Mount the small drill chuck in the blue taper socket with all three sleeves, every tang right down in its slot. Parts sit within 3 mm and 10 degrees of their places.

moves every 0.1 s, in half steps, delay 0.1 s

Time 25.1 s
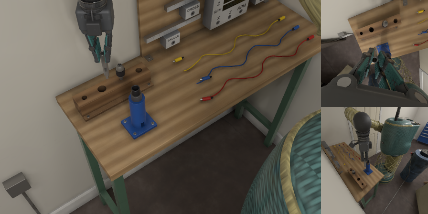C552 R464654419500600500600500508014e582605448

R558492478501462498500
R553498480499462497500
R543508482499462497500
R534512489498462499500
R521512492498464499500
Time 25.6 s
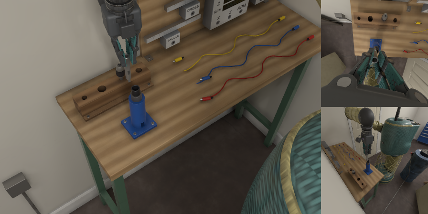C552 R478654414500600501590500544014e592607453

R511512496499470497500
R503518497501484498500
R501524498
R500530500
R500536500
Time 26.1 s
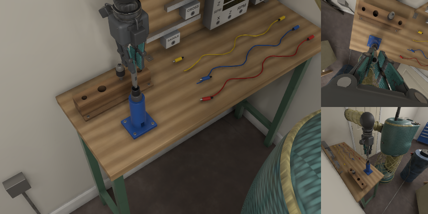C552 R480659413500600501581499559014e593611455

R500548500
R500556500
R500564500500500500500
R499562502
R499554502
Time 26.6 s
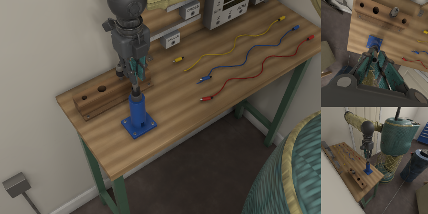C552 R481670413500600500581500559014e593617457

R500546500
R500542500
R500540500
hold
hold
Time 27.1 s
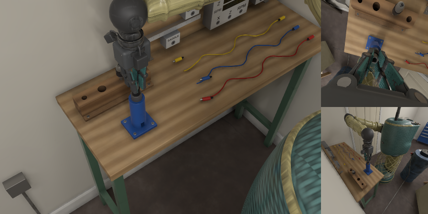C552 R481677413499600501581500559014e592620458

R497512501
R497500501
R498498499
hold
R500498500
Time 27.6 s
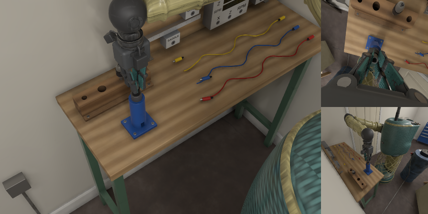C552 R480677413500600500581500559014e592619457

hold
R500498500500500500536
hold
hold
hold
R500498500
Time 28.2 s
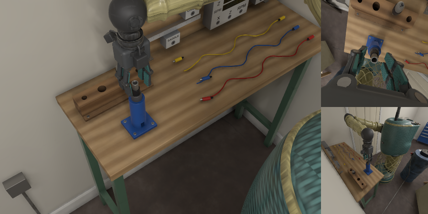C552 R480677413500600500581500559050e592619457

R500482500
R497464507
R483456536
R470464570
R460488592
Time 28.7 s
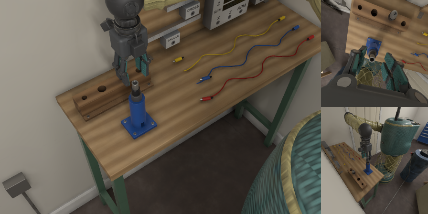C552 R477668421500600500581500559050e592616456

R460514598
R461536594
R463550586
R470560570
R479564552
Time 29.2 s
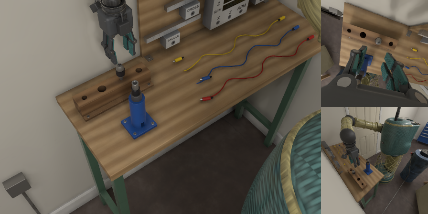C552 R467678445501600499581500559050e586624457

R489552530e495538506
R494538513e498528505
R498520504
hold
hold
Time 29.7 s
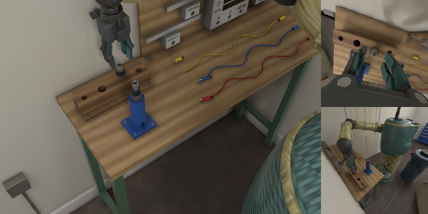C552 R465687450500600500581500559050e585630457

R500514500
R500530500
R498544499
R500548500
R500544500
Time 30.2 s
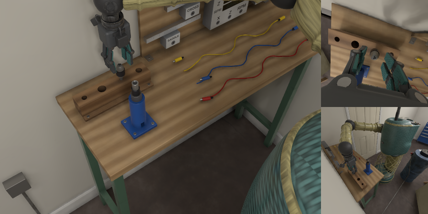C552 R465695450500600500581500559050e585634458

R500534500
R500524500
R500516500
hold
hold
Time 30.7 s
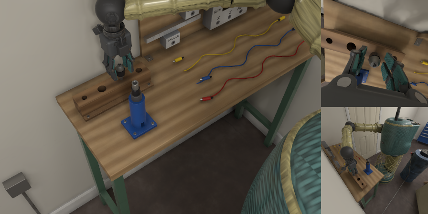C552 R465702450500600500581500559050e585637459

R501500498500500500460
R501500498500500500460
R500500500500500500460
R500500500500500500472
R500498500
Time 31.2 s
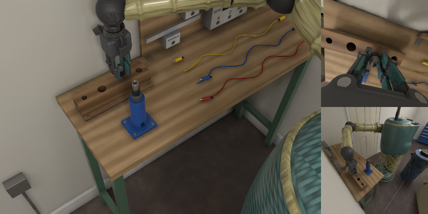C552 R465702450500600500581500559028e585637459

R500490500
R500478500500502500500
R500460500500512500500
R499444497500524500500
R499434497500532500500
R501428498500538500500
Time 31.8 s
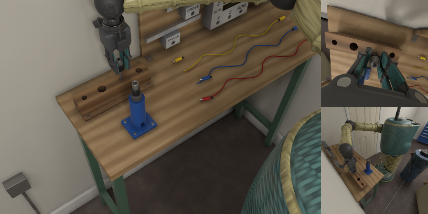C552 R465692450500600500588500548027e585631458

R502426495500540500500
R504426491500538500500
R507428485500538500500
R508428477500538500500
R511432470500538500500
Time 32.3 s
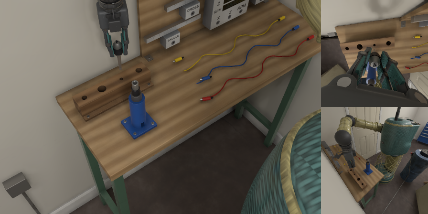C552 R466672447500600500599500513027e587618455

R516436465500538500500
R517440462500538500500
R518444455500538500500
R521450450500538500500
R523456445500538500500
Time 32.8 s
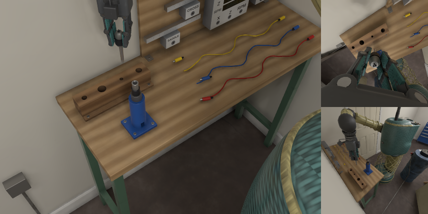C552 R471656436500600500597500476027e591605452

R525462441500538500500e514466489
R526470439500538500500
R525482441498538499500
R523488445498538499500
R519500454500538500500
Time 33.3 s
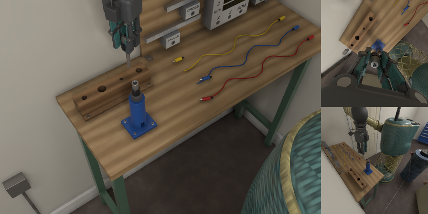C552 R478648420500600500582500443027e595596449

R514508465500538500500
R511512476498536499500
R505510489500530500500
R502504495500516500500
hold
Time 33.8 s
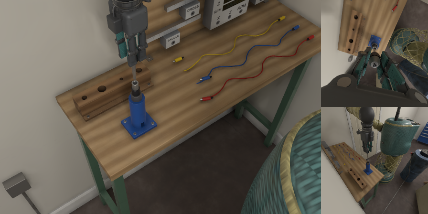C552 R481651413500600501560500420027e596592447

hold
R500498500500500500500
R498500499
R498510499
R500520500
R500526500
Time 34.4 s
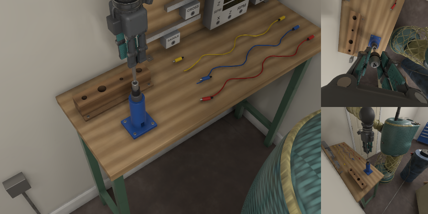C552 R480652413500600500559500419027e596593447

R500528500
R500538500
R500548500
R500560500
R499556502
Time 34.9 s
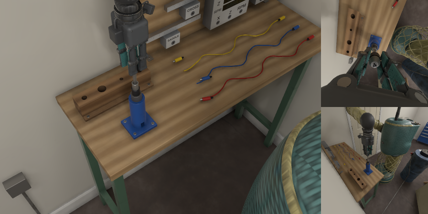C552 R481660413499600501559501419027e595596449

R499550502
R500544500
R500542500
R500538500
R500528500
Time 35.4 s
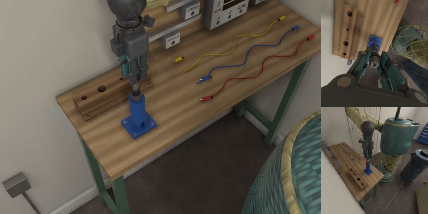C552 R480669413500600500559501419028e594599450

R500522500
R500512500
R500502500
R500500500
hold
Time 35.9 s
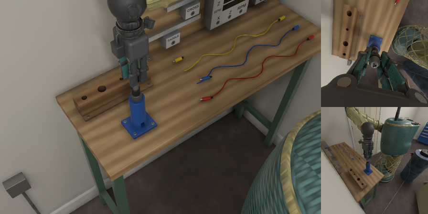C552 R480669413500600500559501419027e594599450

hold
R500500500500500500522
hold
hold
hold
R500492500500500500531
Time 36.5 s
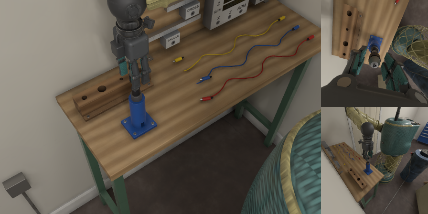C552 R480669413500600500559501419050e594599450

R500480500
R501458498
R501432498
R508418488
R520422472
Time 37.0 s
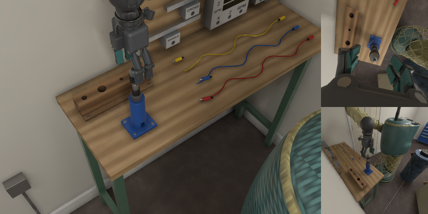C552 R481657413499600500559501419081e596593447

R530438459
R534458454
R529474460
R519488473
R509496484
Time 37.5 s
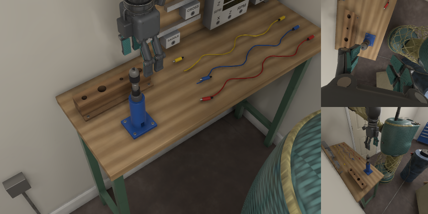C552 R489644402499600501559501419081e602585444

R503498493
hold
R500500500
hold
hold
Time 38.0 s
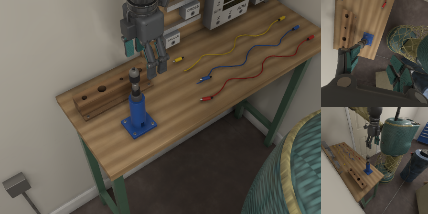C552 R489644401500600500559501419081e602585444

hold
hold
hold
hold
hold
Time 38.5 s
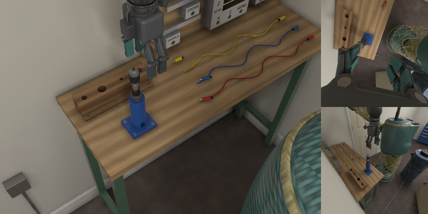C552 R489644401500600500559501419081e602585444

done
